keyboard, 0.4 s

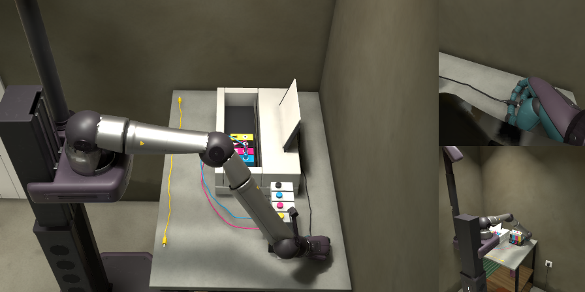R 305 1450 925, 0 87 50, 100 0 0, 2, tips 17 34 106, 20 57 107, 7 44 65, -10 41 58, -21 41 53. Base. Camera 1448, 0 73 69, 100 0 0

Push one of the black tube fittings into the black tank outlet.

> a1 r38 s2 x2 thumb 0 -4 3 index -1 4 4 middle 0 1 -3 ring 0 1 -1 little 0 1 -1
